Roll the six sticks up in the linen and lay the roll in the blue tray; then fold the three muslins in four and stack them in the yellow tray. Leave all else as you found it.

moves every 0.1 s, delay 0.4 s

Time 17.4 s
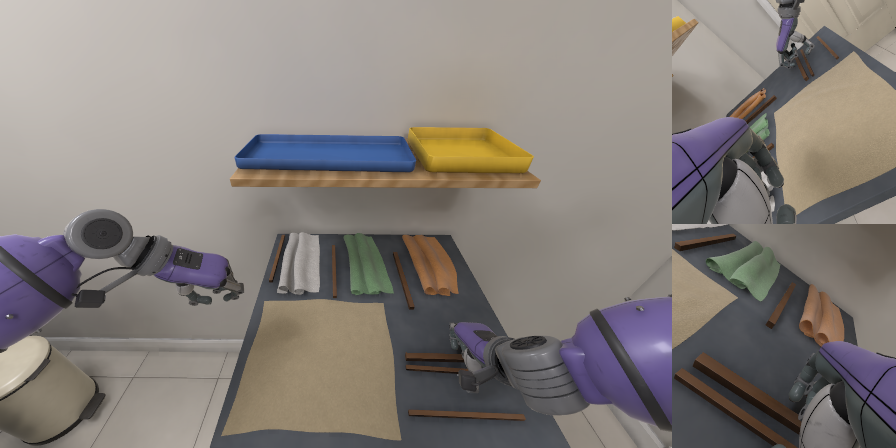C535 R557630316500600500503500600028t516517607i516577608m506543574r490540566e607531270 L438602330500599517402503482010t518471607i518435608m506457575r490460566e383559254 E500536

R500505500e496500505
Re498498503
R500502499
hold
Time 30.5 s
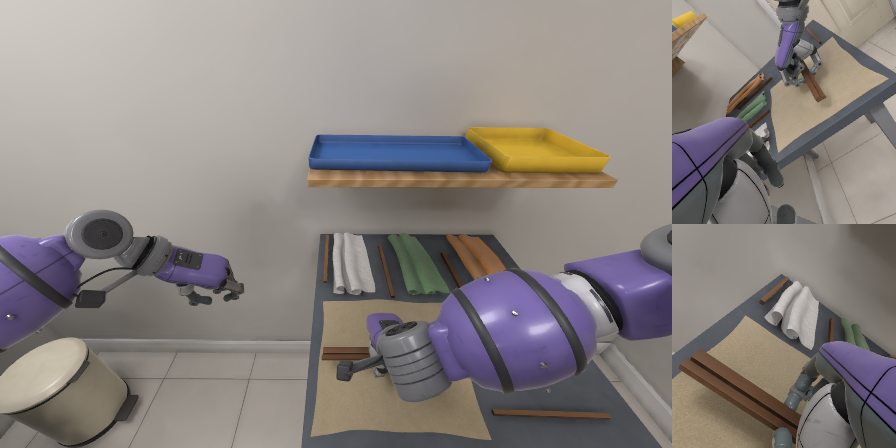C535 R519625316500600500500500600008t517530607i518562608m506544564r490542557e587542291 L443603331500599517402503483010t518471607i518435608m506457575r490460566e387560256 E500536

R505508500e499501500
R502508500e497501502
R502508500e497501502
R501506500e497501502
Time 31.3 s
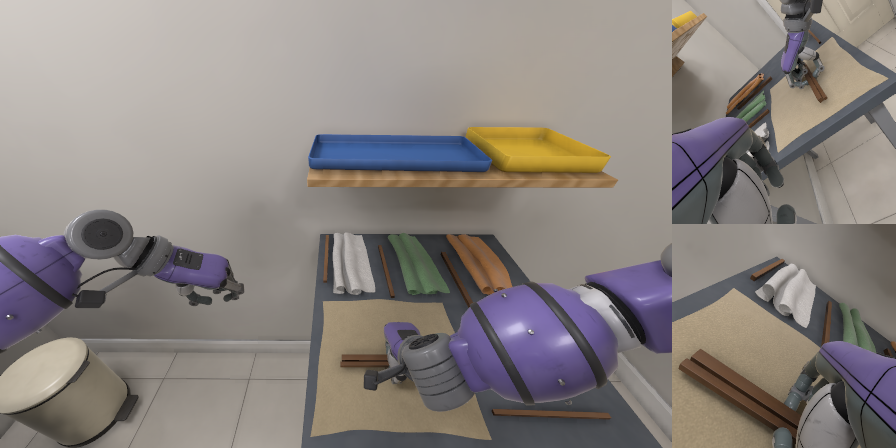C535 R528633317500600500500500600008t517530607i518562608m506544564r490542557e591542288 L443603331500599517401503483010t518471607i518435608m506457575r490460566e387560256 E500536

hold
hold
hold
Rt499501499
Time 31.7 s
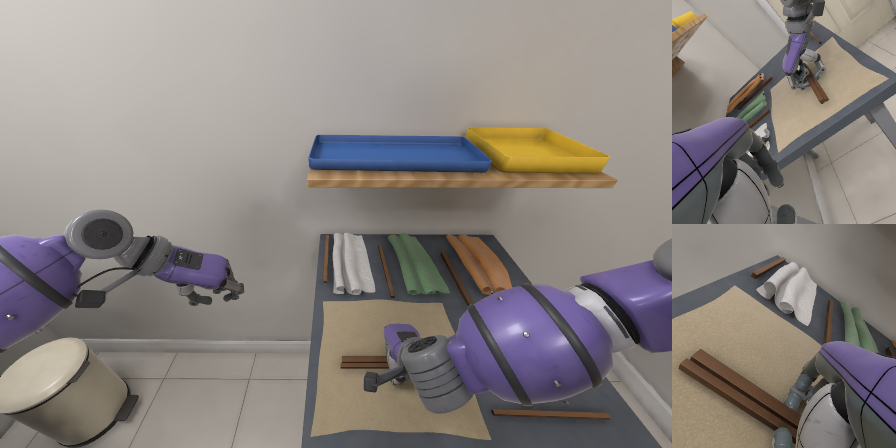C535 R528635317500600500500500600008t517530607i518562608m506544564r490542557e590543289 L443603331500599517402503483010t518471607i518435608m506457575r490460566e387560256 E500536

Rt500501499i501498499
Rt500499500i500501500
hold
Rt500498500i499502500
Rt500497500i500502500
Rt500495500i500505499m500500501
Rt500497500i500504500m500499505r500499504
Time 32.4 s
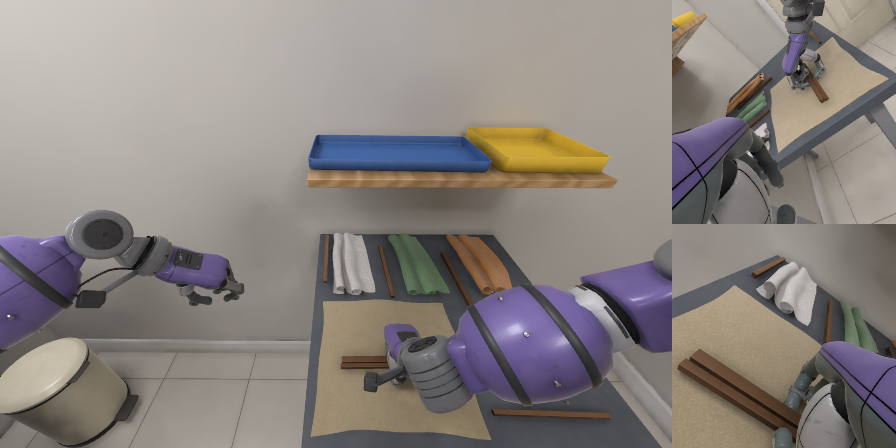C535 R528634317500600500500500600009t517530607i518563608m506544564r490542557e590543289 L443603331500599517402503483010t518471607i518435608m506457575r490460566e387560256 E500536

Ri499503500m500499507r500498506
Rm500500506r500498506
Rm500500504r500499505
Rm500500503
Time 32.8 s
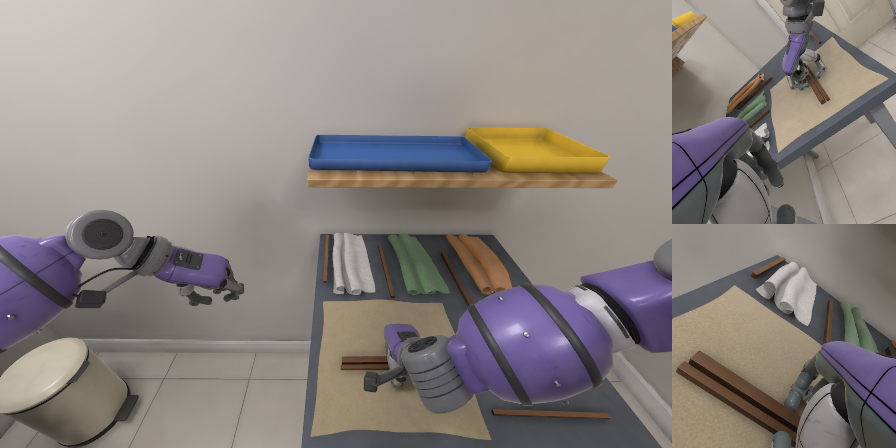C535 R528634317500600500500500600014t517526607i518566608m506544564r490542557e590543289 L443603331500599517402503483010t518471607i518435608m506457575r490460566e387560256 E500536

hold
hold
R500496500
R500492500
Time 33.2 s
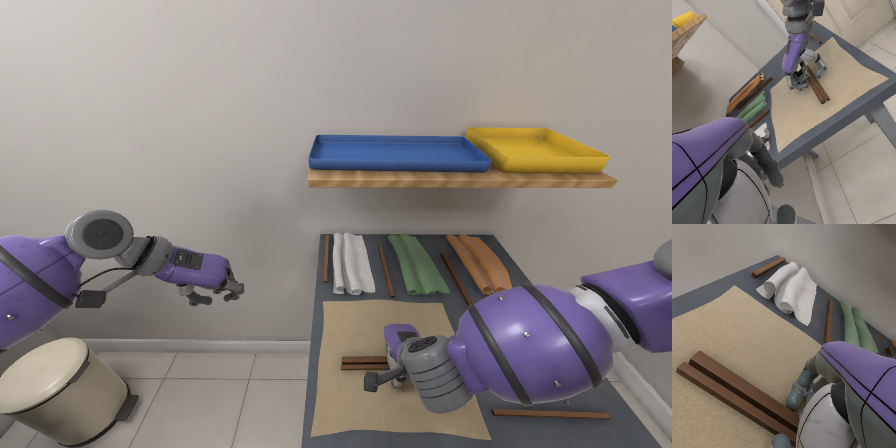C535 R528634317500600500500500600016t517525607i517569608m506544572r490540564e590543289 L443603331500599517402503483010t518471607i518435608m506457575r490460566e387560256 E500536

R501487500
R503484500
R510481500
R516480500
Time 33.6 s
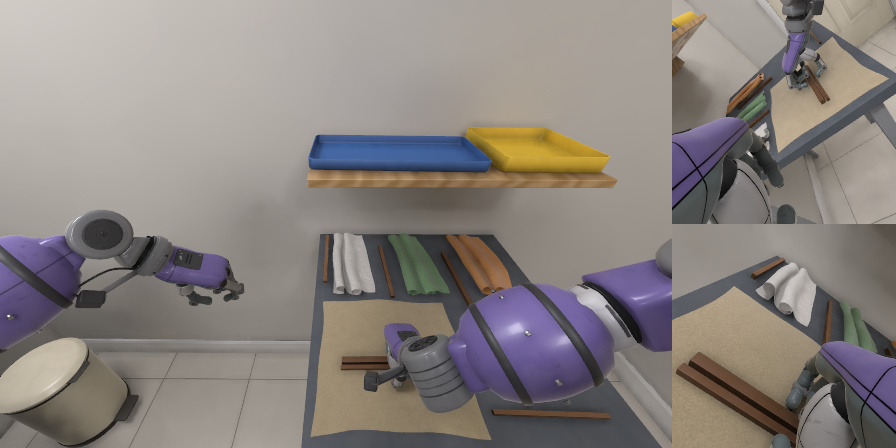C535 R528633317500600500500500600016t517525607i517569608m506543574r490540566e590542289 L443603331500599517402503483010t518471607i518435608m506457575r490460566e387560256 E500536

R517483500
R513488500
R508493500
hold
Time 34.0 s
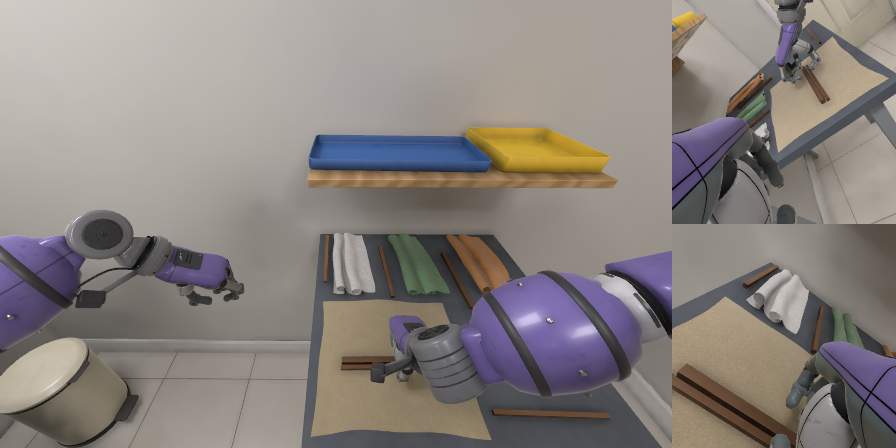C535 R531626317500600500500500600016t517525607i517569608m506543574r490540566e593538287 L443603331500599517402503483010t518471607i518435608m506457575r490460566e387560256 E500536

hold
hold
R501500500
R504499501500501499500
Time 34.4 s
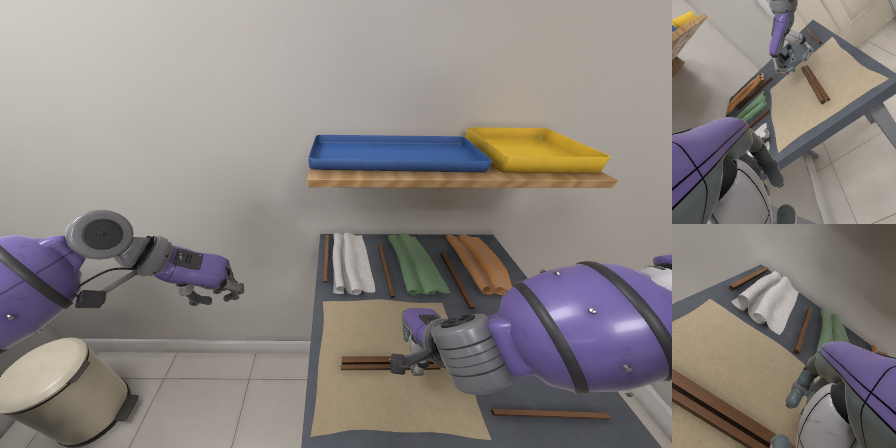C535 R535622317499600500500500600016t517525607i517569608m506543574r490540566e599533283 L443603331500599517402503483010t518471607i518435608m506457575r490460566e387560256 E500536

R511497503501501498500
R520495505501502497500
R528493506501503496500e516495485
R536490506501504494500e520494480
R542488505501505493500e522493476
R548486504502506493500e523494471
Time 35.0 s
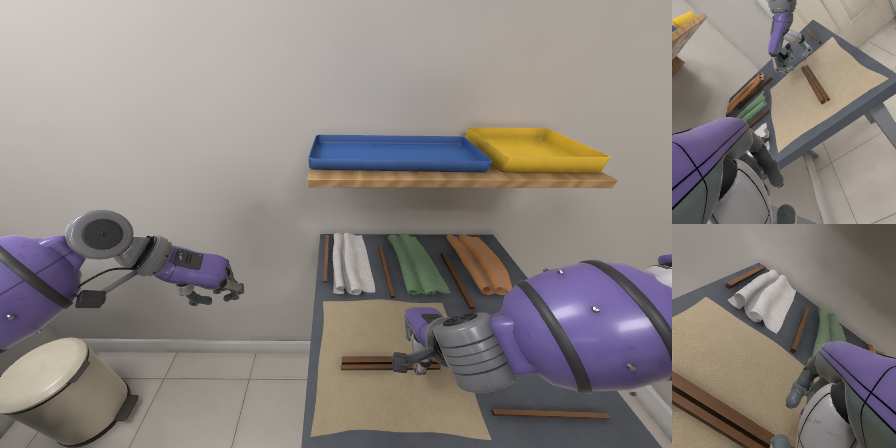C535 R537621318501600500501500600016t517525607i517569608m506543574r490540566e600532282 L443603331500599517402503483010t518471607i518435608m506457575r490460566e387560256 E500536

R552487501501507493500e525496466
R557485497500507492500e526497460
R558485492499507493500
R558485487499508493500
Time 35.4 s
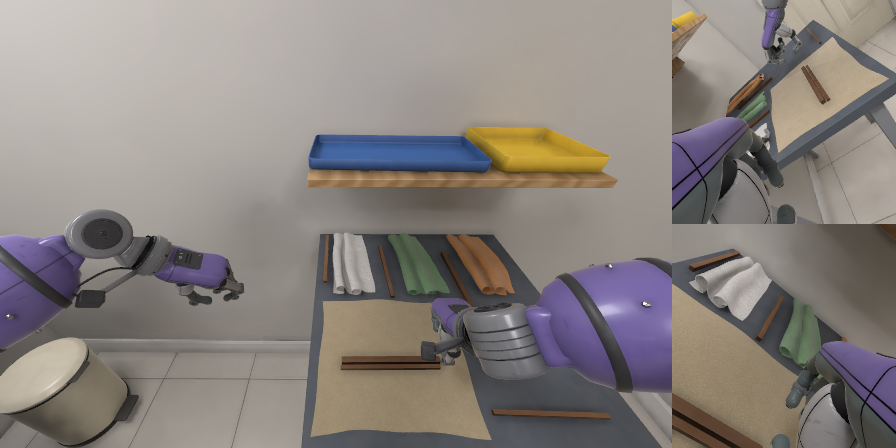C535 R550618320507600501505498600016t517525607i517569608m506543574r490540566e608529274 L443603331500598517402503483010t518471607i518435608m506457575r490460566e387560256 E500536

R555488482498508495500
R551491477497508496500
R546495473496508498500
R537499471496507500500
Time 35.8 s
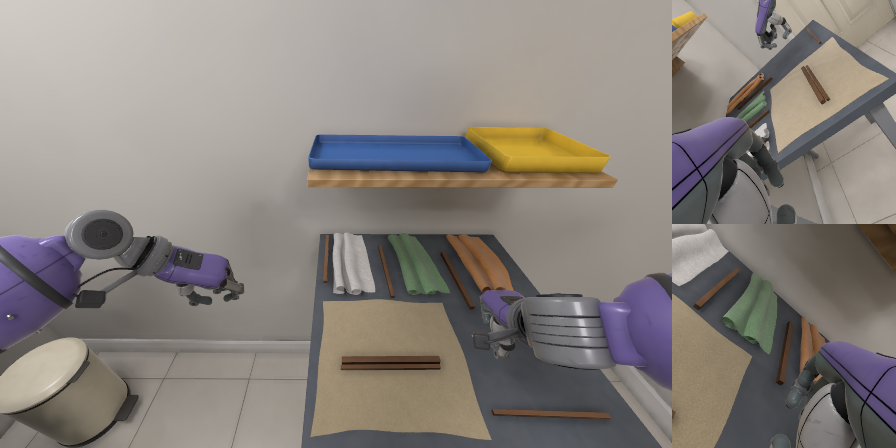C535 R576611319518598501516496599016t517525607i517569608m506543574r490540566e619528258 L443603331501599517402503483010t518471607i518435608m506457575r490460566e387560256 E500536

R530503469496506502500e501530446
R523506470497504503500e496534448
R515509473497502505500e490540453
R509510477498500505500e485543459
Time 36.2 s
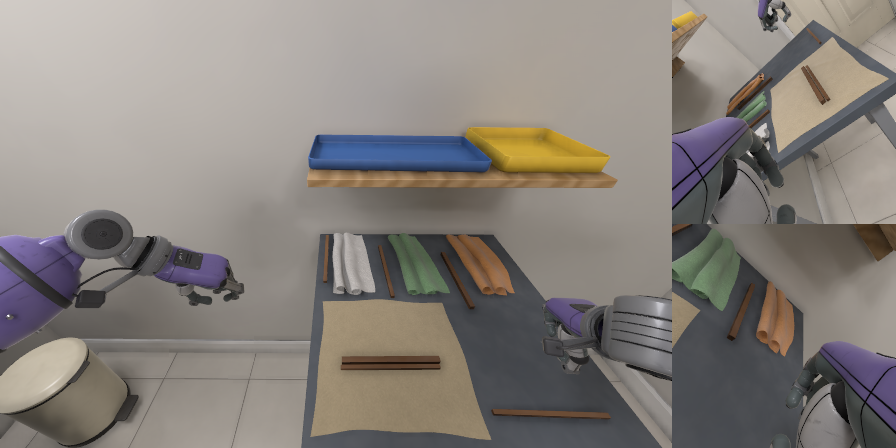C535 R597607310523597495527499596016t517525607i517569608m506543574r490540566e626533235 L443603331501599517402503483010t518471607i518435608m506457575r490460566e387560256 E500536

R503510482499497506500e480546464
R498510486500495506500e476546472
R494510491501494505500e473546479
R491510496501493505500e471545486
